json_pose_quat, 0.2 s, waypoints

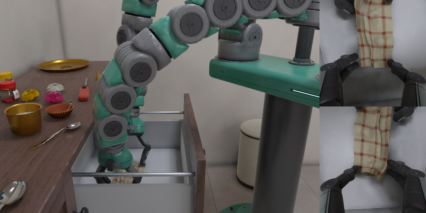R 594 -164 601, 16 17 -97, 84 -55 4, 65, tips 0 -41 146, 12 40 147, -12 41 146. L 682 -65 599, -15 -19 -97, -67 74 -4, 66, tips 0 42 146, 12 -41 147, -12 -41 147. Camera 982 582 1102, -53 -77 -35, -82 57 -1
{"right": {"position": [0.594, -0.164, 0.601], "rotation": [0.037, -0.873, -0.474, -0.113], "gripper": 0.065, "thumb": [0.000, -0.041, 0.146], "index": [0.012, 0.040, 0.147], "middle": [-0.012, 0.041, 0.146]}, "left": {"position": [0.682, -0.065, 0.599], "rotation": [0.105, 0.357, -0.926, 0.063], "gripper": 0.066, "thumb": [0.000, 0.042, 0.146], "index": [0.012, -0.041, 0.147], "middle": [-0.012, -0.041, 0.147]}}

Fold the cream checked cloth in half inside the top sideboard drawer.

{"right": {"position": [0.595, -0.164, 0.593], "rotation": [0.036, -0.872, -0.474, -0.114], "gripper": 0.057, "thumb": [0.000, -0.036, 0.146], "index": [0.012, 0.035, 0.147], "middle": [-0.012, 0.035, 0.146]}, "left": {"position": [0.683, -0.066, 0.592], "rotation": [0.105, 0.357, -0.926, 0.064], "gripper": 0.058, "thumb": [0.000, 0.037, 0.146], "index": [0.012, -0.035, 0.147], "middle": [-0.012, -0.035, 0.147]}}
